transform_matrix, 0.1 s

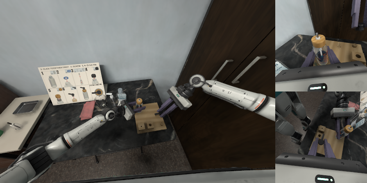R 414 -164 850, -17 56 -81, 96 29 0, 24. L 527 -59 775, 47 -77 -44, -85 -52 0, 47. Base. Head -4 48. Camera 149 -5 1349, 67 -4 -74, -7 -100 0
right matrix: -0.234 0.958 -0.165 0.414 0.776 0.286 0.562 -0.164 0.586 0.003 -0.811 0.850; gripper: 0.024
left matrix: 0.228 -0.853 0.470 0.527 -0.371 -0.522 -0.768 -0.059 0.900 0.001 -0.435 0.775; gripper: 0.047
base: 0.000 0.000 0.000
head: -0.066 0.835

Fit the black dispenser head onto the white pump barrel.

right matrix: -0.233 0.958 -0.167 0.429 0.775 0.286 0.563 -0.146 0.587 0.002 -0.809 0.891; gripper: 0.012
left gripper: 0.041
head: -0.066 0.834
